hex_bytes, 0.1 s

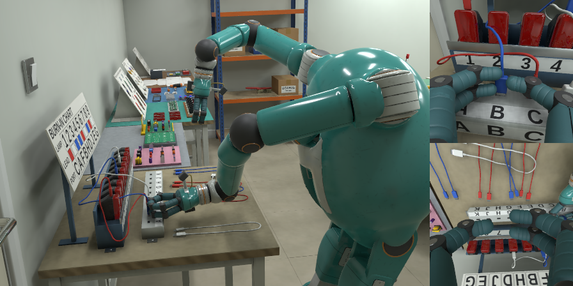R -74 349 1408, -19 98 -3, 12 -1 -99, 18, tips 0 -18 129, 12 17 131, -12 17 130. L -212 527 1152, -97 11 -23, -23 2 97, 7, tips 0 14 130, 12 -7 131, -12 -13 131. Base. Camera 587, -1 29 96, 100 4 0

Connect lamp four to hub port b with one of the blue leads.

800800800800800800DB78008008008008008008008008007F08028048207DE7FEFFF800800800800800800800800800800800800
